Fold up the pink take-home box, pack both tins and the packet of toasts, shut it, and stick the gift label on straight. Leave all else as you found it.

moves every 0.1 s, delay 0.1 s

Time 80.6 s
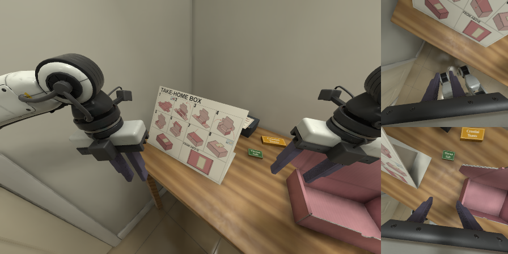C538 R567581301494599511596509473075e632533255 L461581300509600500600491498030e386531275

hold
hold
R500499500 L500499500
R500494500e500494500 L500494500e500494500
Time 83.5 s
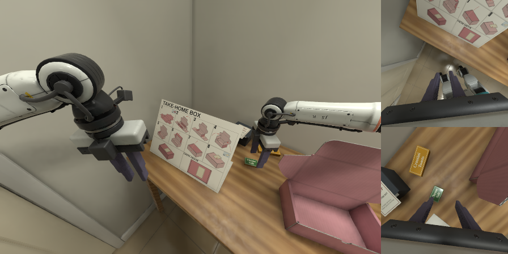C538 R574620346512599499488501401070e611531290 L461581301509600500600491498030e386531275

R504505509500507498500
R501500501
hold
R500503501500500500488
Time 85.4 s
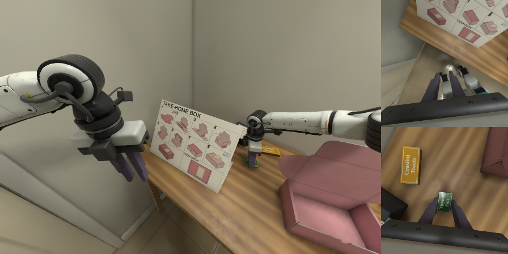C538 R576637352517598495468500405044e601539298 L461581301509600500600491498030e386531275

R498472491500498501500
R496465475499490503500
R494466457497481505500
R492467447497477506500
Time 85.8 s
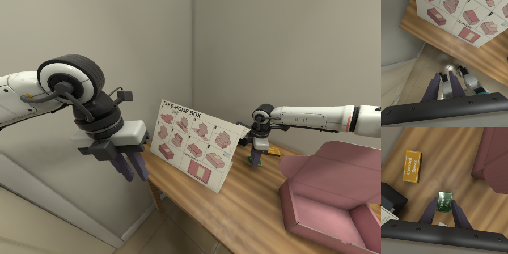C538 R574626344514599496478500402044e607534294 L461581301509600500600491498030e386531275

R491468443496476506500
R493468441496474506500
R499469442496471506500
R516472447496467503500
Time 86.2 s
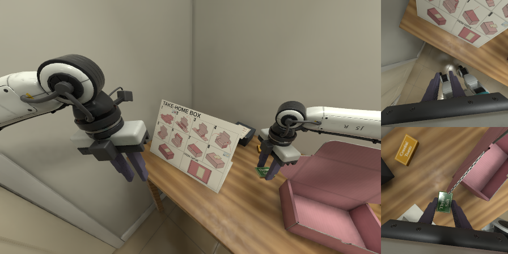C538 R571611320507600497516496401044e622531277 L461581301509600500600491498030e386531275

R533477453498464500500
R545487460500463499500
R550499465502462498500e515534424
R551515471506461497500
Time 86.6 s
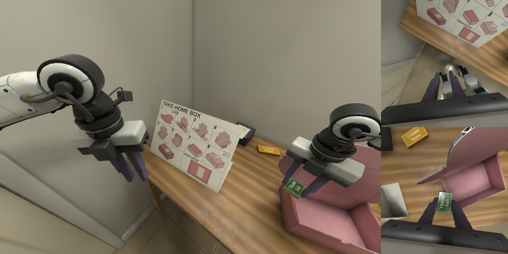C538 R585603301507600501564496423044e633538251 L461581301509600500600491498030e386531275

R547529476509464497500e494532407
R538543482507474497500
R525552488504484498500
R512551495502493499500e495501484
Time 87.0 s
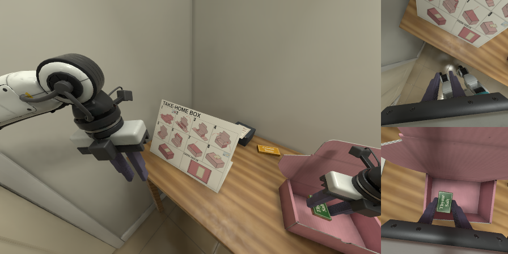C538 R603618292507599514591500459044e631550216 L461581301509600500600491498030e386531275

R504543498
R500531500501500500500
R500520500500500500514
R500510500500500500500e502496506
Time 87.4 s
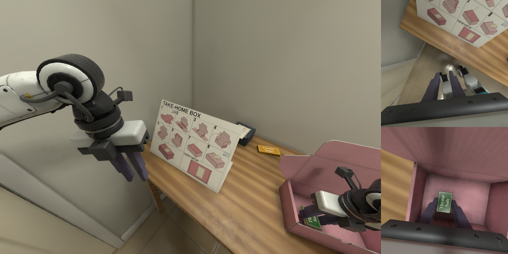C538 R605635290507598516593500463044e630550213 L461581301509600500600491498030e386531275

Re502494502
R500500500
hold
hold
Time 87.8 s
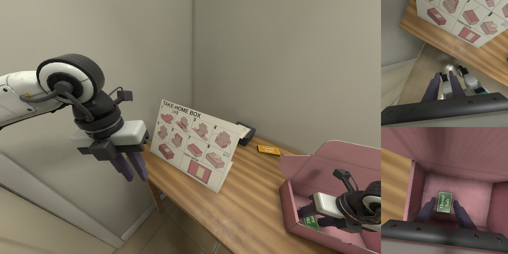C538 R605636291506598516593500463058e631548215 L461581301509600500600491498030e386531275

R500473500
R501446500e495504485
R508438496e493507481
R519443492501499499523e491506479
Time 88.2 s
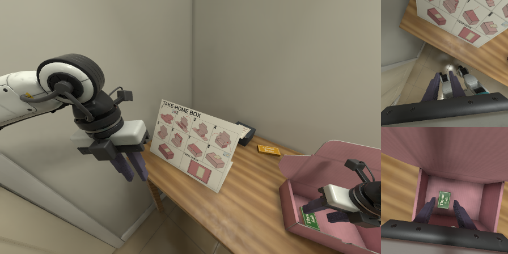C538 R606621290507598517593500463058e630548211 L461581301509600500600491498030e387531275

R532451487502498498500e488505473
R543459483502498498500e486506470
R550464481502498498500e486505474
R552469482503498498500e487504479
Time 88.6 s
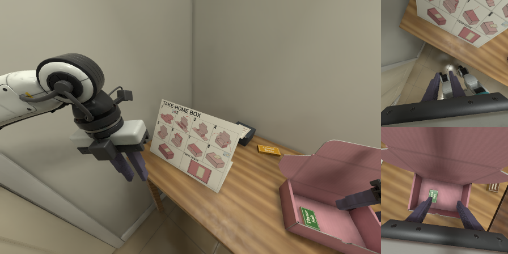C538 R621601284508598520594499465081e625551200 L461581301509600500600491498030e386531275

R556482485504499497500e488506482
R560497488504501497500e491504487
R562509491505502497500e493506492
R561517493505503497500e495508496
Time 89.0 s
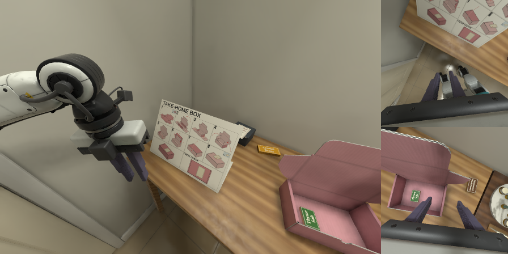C538 R645595278511596526594498466081e620553192 L461581301509600500600491498030e386531275

R561521495506503497500e497509499
R560522498506503496500e501509505
R555527507506503497500e506511514
R549533518506503498500e510511522
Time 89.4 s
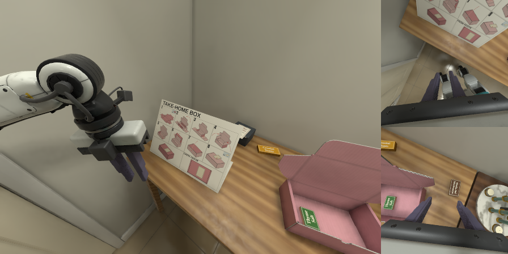C538 R671605276515593534592498462081e619557192 L461581301509600500600491498030e386531275

R542538528506503498500e511513528
R534538532506503498500
R519524522504502498500
R506508509
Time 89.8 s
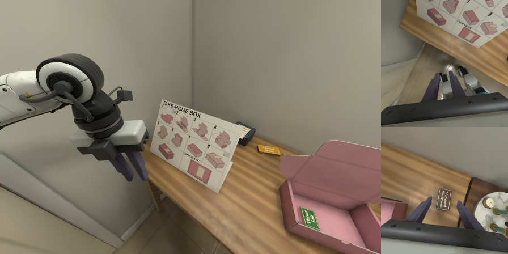C538 R688620287518590541591501459081e624562204 L461581301509600500600491498030e386531275

hold
R500499501
R500504500500500500488
R498521500
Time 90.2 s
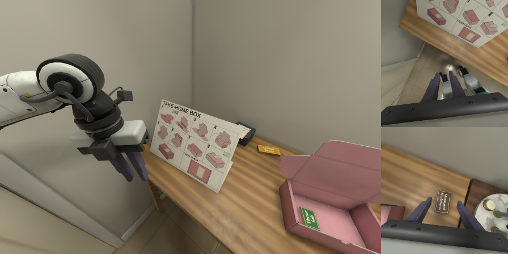C538 R688621288519589541591500458081e624562205 L461581301509600500600491498030e386531275

R497537499e494514500
R497537499
R498526499500501500500
R499512500
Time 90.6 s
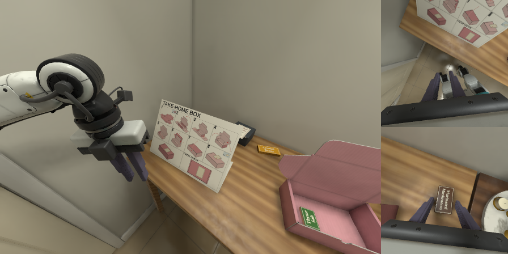C538 R687634288519589541591500458069e623567206 L461581301509600500600491498030e386531275

hold
hold
R500500500500500500482
hold
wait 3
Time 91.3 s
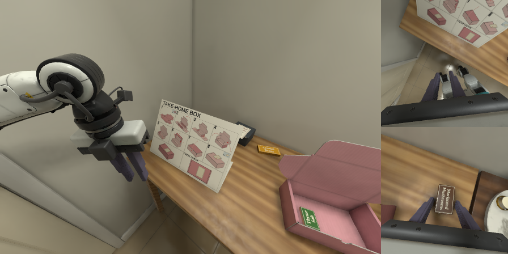C538 R687636288519589541590500457069e623567206 L461581301509600500600491498030e386531275

hold
hold
R500500500500500500493
R500500500500500500504
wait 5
R499487499
R496474495499500500500
